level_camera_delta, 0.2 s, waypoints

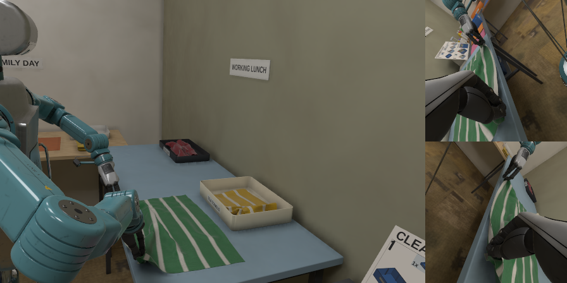R -173 518 782, 21 98 3, -15 0 99, 0, tips 13 44 125, 21 48 125, 4 54 125. L -331 517 1115, 17 98 12, -59 0 81, 0, tips 14 -39 125, 21 -45 124, 3 -49 125. Base. Camera 551, 1 24 97, 100 -5 0

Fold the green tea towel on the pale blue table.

R494501497t505528487i498482491m501491496 L492501497500500500501t504472488i497515492m501509495 B500500500
